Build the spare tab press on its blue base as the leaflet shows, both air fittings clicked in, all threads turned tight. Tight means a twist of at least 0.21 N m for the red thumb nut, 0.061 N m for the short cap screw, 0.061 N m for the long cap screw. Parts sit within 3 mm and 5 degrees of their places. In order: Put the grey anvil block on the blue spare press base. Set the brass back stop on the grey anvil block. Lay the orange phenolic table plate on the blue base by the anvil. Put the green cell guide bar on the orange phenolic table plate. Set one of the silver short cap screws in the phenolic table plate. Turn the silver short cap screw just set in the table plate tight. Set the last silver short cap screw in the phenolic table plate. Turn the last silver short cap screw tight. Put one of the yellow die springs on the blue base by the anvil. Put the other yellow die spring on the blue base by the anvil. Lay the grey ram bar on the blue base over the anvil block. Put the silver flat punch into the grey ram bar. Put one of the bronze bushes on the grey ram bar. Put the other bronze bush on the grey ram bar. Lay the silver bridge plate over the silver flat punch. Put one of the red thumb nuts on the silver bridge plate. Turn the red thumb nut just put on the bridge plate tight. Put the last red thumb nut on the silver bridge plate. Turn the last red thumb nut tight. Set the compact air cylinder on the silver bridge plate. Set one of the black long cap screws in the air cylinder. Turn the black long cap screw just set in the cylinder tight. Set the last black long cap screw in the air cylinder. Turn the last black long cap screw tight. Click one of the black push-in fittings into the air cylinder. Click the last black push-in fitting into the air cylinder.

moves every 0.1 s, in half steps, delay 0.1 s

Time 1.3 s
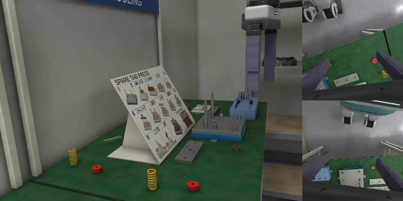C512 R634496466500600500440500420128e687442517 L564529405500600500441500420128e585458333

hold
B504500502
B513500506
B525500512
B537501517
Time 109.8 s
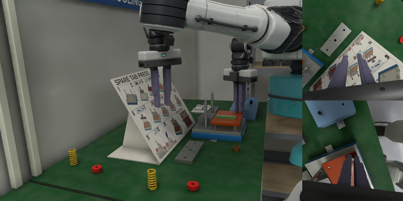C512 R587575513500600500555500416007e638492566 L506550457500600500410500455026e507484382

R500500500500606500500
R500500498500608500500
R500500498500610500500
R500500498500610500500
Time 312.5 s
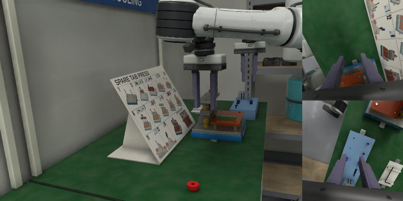C512 R610550553500600500402500521034e683492569 L541557461500600501415500552045e514489394

L465544393498432500500
L465544393498432498500
L463544394498432500500
L463544392498432500500
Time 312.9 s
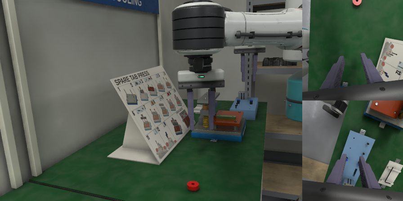C512 R610550553500600500402500521034e683492569 L533567438500600501400500503045e520495367

L463544392498432500500
L465544393498432500500
L466542397498436500500
L467538405498440500500
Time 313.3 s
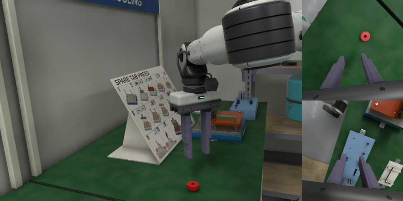C512 R610550552500600500402500521034e683492569 L526577414500600500412501453045e536499343

L475528428500454500500
L486518453500472502500
L493510479498486502500
hold
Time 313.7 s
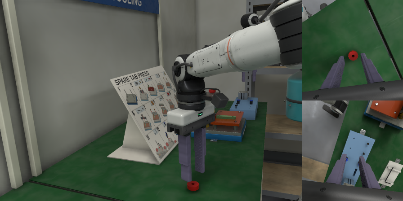C512 R610550552500600500402500521034e683492569 L521582400500600501430500429045e549498333

hold
L500498500
Re500492500 L500500500e496488502
L498508502
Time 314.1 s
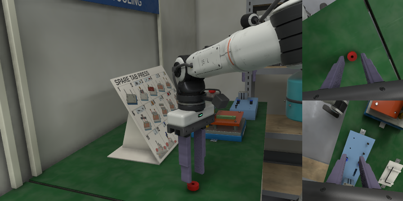C512 R610550553500600500402500521034e683492569 L521582400500600500431500428045e549498332

L498520504500502500500
L500530504
L500532502
L500526502
